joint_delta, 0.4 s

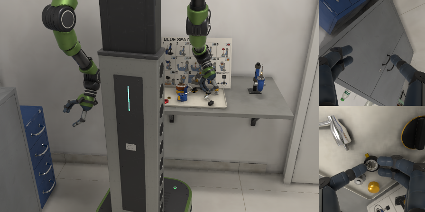R joints -4 11 47 -31 -90 -40, 408 -260 772, -3 -5 -100, 60 80 -6, 18, tips 0 -17 129, 12 17 130, -12 17 131. L joints -16 -46 81 5 -67 85, -82 341 784, -23 66 -72, -54 -70 -47, 72, tips 0 45 145, 12 -44 146, -12 -44 146. Torso joints 824. Base. Camera -1352 -449 1567, 86 23 -45, 26 -97 0

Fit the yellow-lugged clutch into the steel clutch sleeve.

R501494516500492494485t500503499i500498499m500497499 L501500500500500500501t500500500i500500500m500500500
